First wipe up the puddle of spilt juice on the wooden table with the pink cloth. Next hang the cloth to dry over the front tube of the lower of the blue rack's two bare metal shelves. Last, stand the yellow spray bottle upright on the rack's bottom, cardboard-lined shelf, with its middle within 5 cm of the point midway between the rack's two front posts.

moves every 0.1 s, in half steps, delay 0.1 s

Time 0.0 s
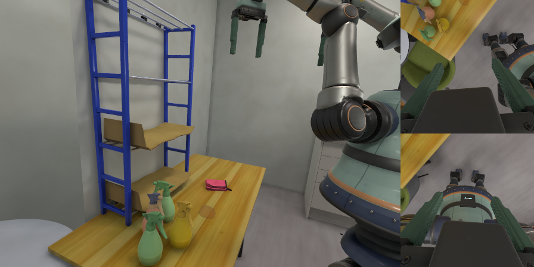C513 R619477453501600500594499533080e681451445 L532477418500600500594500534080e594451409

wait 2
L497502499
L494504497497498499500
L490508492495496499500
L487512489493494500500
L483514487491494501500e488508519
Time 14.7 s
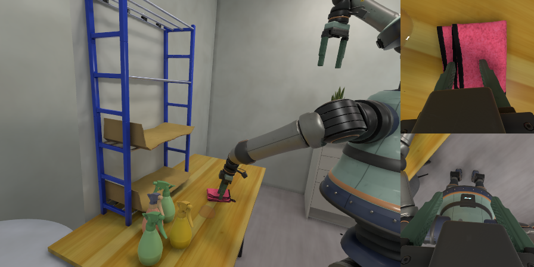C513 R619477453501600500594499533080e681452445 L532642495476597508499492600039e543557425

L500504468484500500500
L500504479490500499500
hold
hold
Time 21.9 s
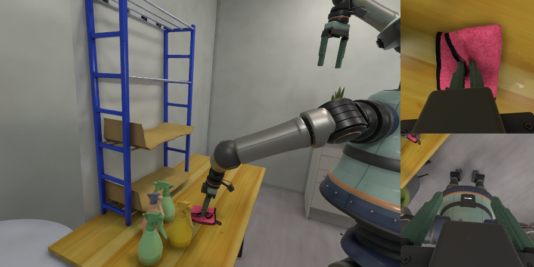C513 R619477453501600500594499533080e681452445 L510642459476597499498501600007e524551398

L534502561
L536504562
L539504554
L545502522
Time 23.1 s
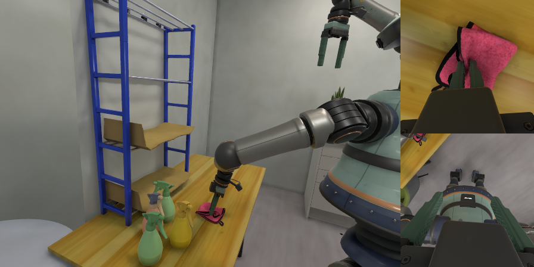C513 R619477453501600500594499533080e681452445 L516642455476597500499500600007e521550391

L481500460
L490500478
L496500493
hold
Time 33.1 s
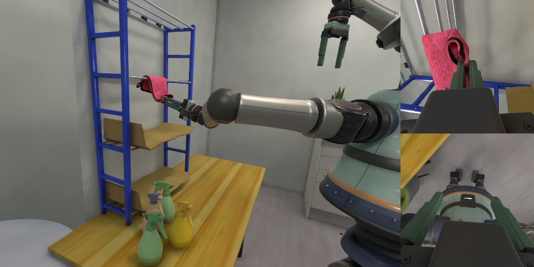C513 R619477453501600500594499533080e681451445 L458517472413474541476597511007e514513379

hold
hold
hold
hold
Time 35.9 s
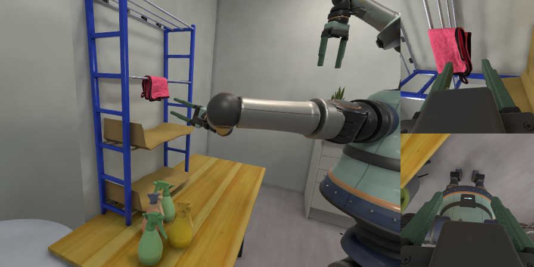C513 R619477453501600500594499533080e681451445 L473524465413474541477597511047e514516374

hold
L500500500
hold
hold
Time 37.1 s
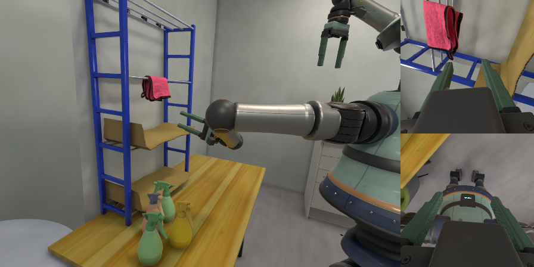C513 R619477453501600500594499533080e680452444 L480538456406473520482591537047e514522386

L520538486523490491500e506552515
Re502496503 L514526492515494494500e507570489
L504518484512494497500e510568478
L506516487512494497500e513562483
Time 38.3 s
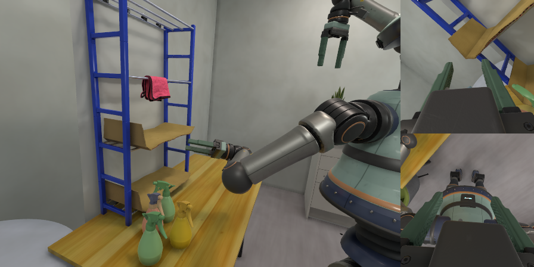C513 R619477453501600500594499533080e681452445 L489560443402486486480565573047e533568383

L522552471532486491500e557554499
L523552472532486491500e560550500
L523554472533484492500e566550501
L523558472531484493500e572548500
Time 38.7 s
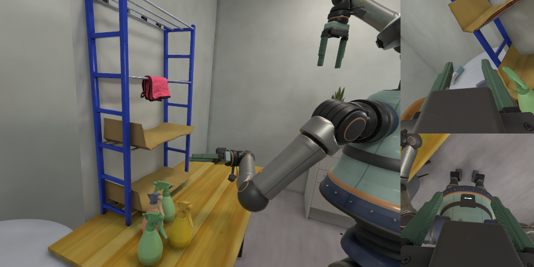C513 R619477453501600500594499533080e681452445 L494572437404498473475547585047e546580383

L524558474530486492500e574542500
L524562474532486491500e579538500
L524564474532486491500e581534499
L526566473532486491500e579528500
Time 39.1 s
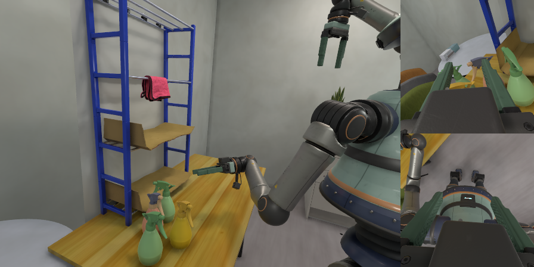C513 R619477453501600500594499533080e681452445 L499585431408512463468527591047e563588382

L526568473532484491500e580522502
L524568474530486492500e581516504
L524564477528486493500e573510501
L521552481522488494500e548504499
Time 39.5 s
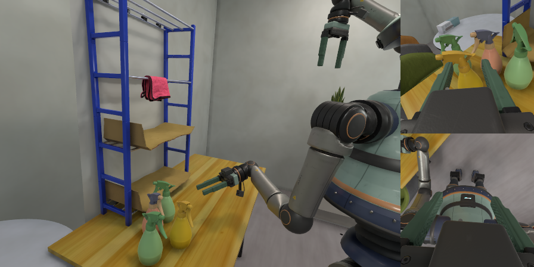C513 R619477453501600500594499533080e680452445 L505600426413527458459508591047e580592383

L515536486516492495500
L507522491510496497500
hold
hold
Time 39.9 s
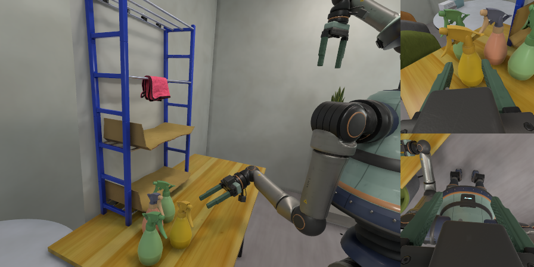C513 R619477453501600500594499533080e681451445 L507607423416534457454500589047e584592382

hold
L482506492
L459514482
L443520473
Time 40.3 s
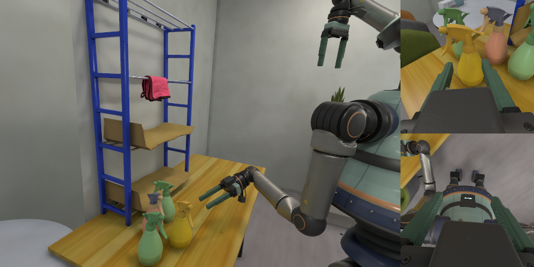C513 R619477453501600500594499533080e681452445 L505608422416534457454500589047e582592381

L435522473
L441520474
L452518477
L457518479
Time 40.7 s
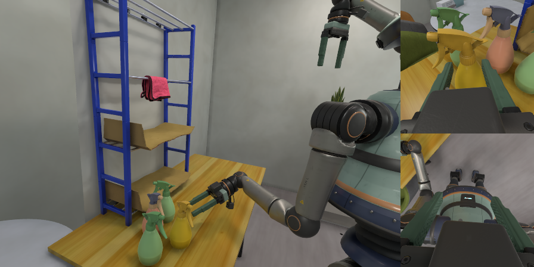C513 R619477453501600500594499533080e681451445 L491613416416534457454500589047e576592379

L460516479
L464514482
L470512485
L484508493
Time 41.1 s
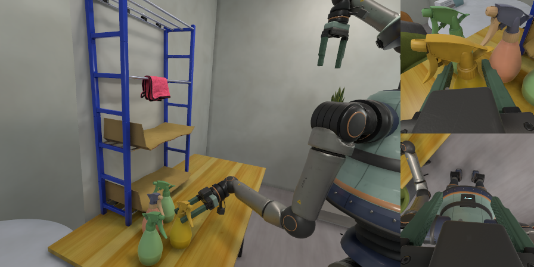C513 R619477453501600500594499533080e681452445 L483616412416534457454501589047e572591378

hold
L500500500
hold
L500500500500500500460
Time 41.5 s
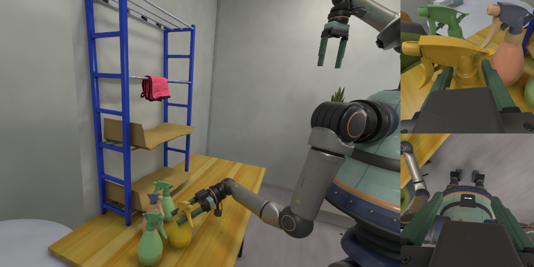C513 R619477453501600500594499533080e681452445 L482617411416534457454500589047e572591377

L500500500500500500460
L500500500500500500460
L500500500500500500467
hold
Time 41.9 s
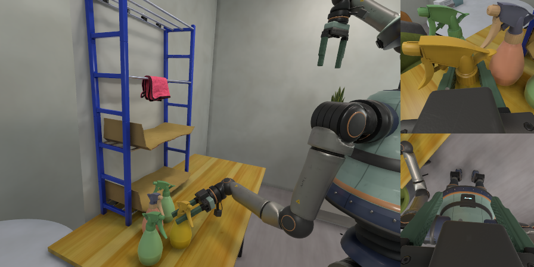C513 R619477453501600500594499533080e681452445 L482617411416534457454500589032e572591377

hold
L500474500
L499448503500502500500e492498491
L502436515500508500500e490498492
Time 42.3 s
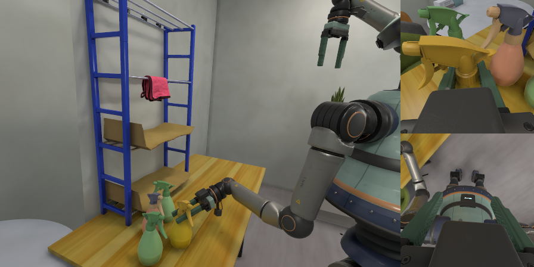C513 R619477453501600500594499533080e681452445 L482613411416534457455500589031e571591376

L504436535500514500500e492498498
L506448557500524500500
L509464574500532500500
L510470580501534502500
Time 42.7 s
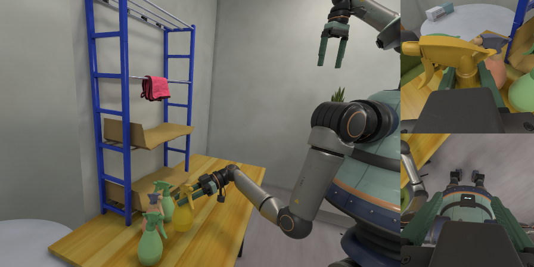C513 R619477453501600500594499533080e681452445 L483601420411535469468501595031e570590376

L512472583501536502500
L511480582500536500500
L511484582500536500500e482496501
L513490581502534499500e481494499
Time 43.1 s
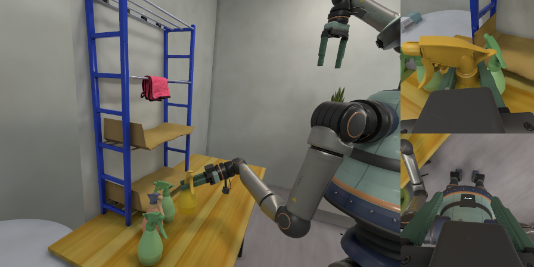C513 R619477453501600500594499533080e681452445 L485596439406534494494501600031e567590377

L513494578502534499500
L510496580500536500500
L502500582500536500500
L488502579502532499500
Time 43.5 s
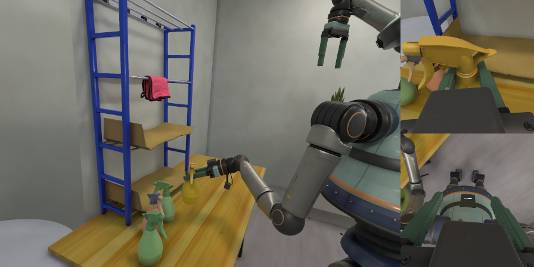C513 R619477453501600500594499533080e681451445 L488594456408534519520501598031e563588378

L474502573502526499500
L459500564500520500500e455482526
L446500555500514500500
L439502547500510500500
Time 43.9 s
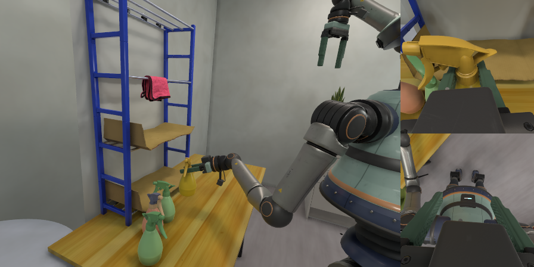C513 R619477453501600500594499533080e681452445 L481595472413534535537500593031e555585384

L438502545500510500500
L437502544502508499500
L439502543502508499500
L439502543500508500500
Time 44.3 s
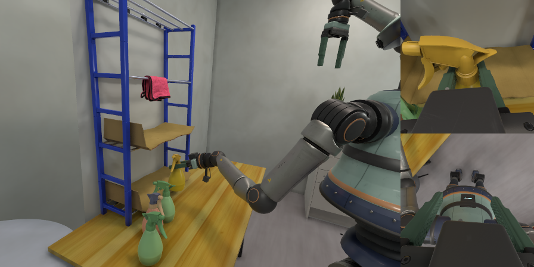C513 R619477453501600500594499533080e681452445 L467595482415534541543500590031e548579394

L439502543500508500500
L439500543500508500500
L443500541499508498500
L456502532
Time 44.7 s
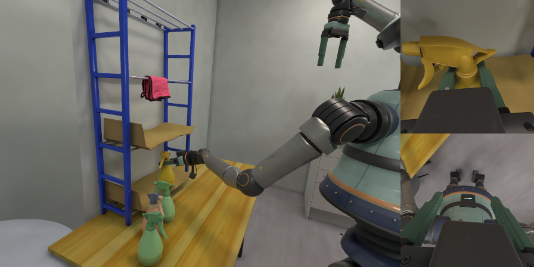C513 R619477453501600500594499533080e681452445 L453595491418534546549500587031e541570405

L473502521500504500500
L487500510
hold
hold
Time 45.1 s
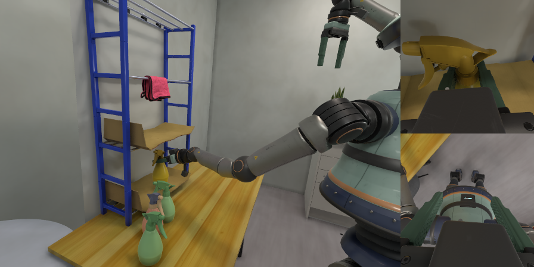C513 R619477453501600500594499533080e681452445 L448595495419534548551500586031e540567410

hold
L500518500
L500534500
L500534500
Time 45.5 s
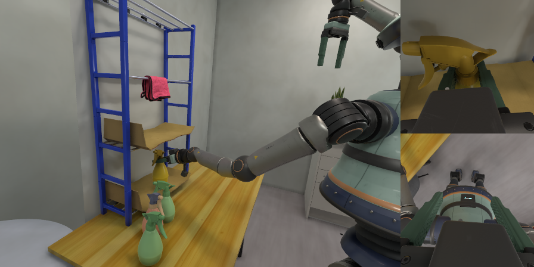C513 R619477453501600500594499533080e681452445 L448598495419534548551500586031e541566411

L501526502
L502522499
L502518499
L500510500
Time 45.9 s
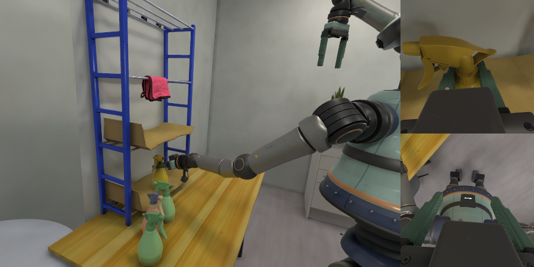C513 R619477453501600500594499533080e681452445 L448604495419534548551500586031e542566414

hold
hold
L500506500500500500511
L503502498
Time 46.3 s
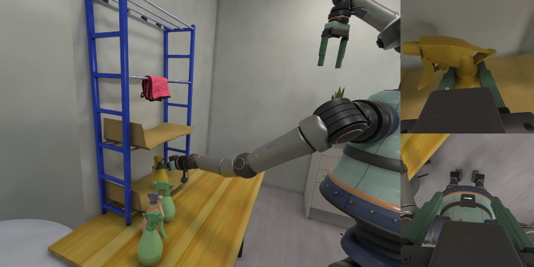C513 R620477453501600500594499533080e681452445 L448604495419534548551500586031e542565414

L516496488
L530484480
L540482474
L545480474
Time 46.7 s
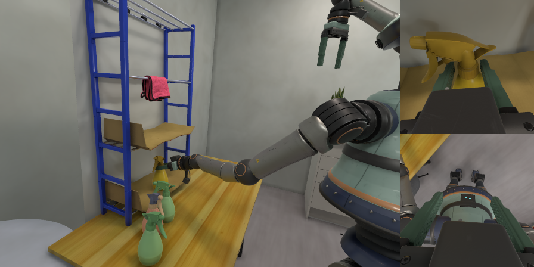C513 R619477453501600500594499533080e681452445 L453602492419534548551500586042e544573405

L550478471e507530438
L557474467
L567470461
L571468459
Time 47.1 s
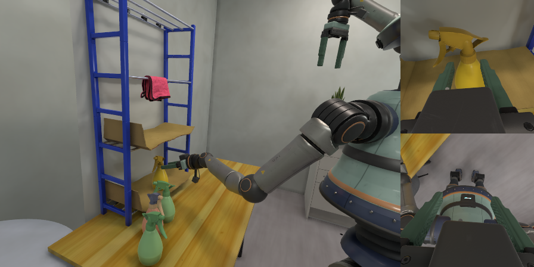C513 R619477453501600500594499533080e680452445 L465597485419534548551500586042e546579390

L557474467
L540482477
L519490489
hold
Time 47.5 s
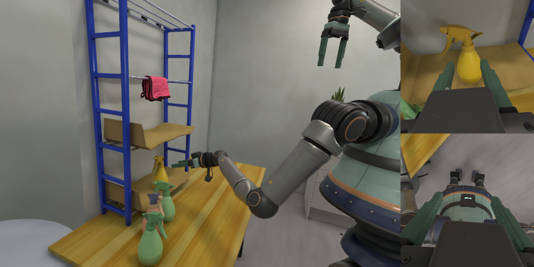C513 R619477453501600500594499533080e680452445 L476592478419534548551500586042e549582383

hold
hold
L500500500
hold
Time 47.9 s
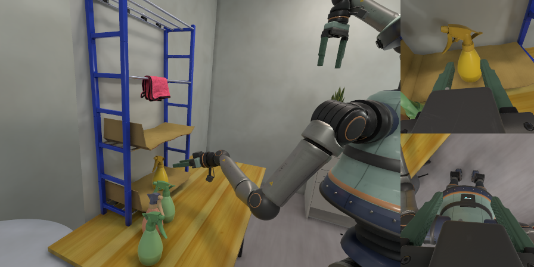C513 R619477453501600500594499533080e681452445 L476592478419534548551500586042e549582383

hold
hold
hold
hold
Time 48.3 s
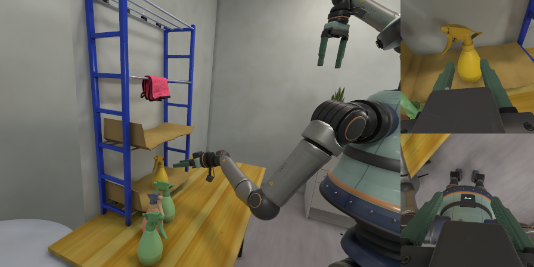C513 R619477453501600500594499533080e681452445 L476592478419534548551500586042e549582383

hold
hold
hold
hold
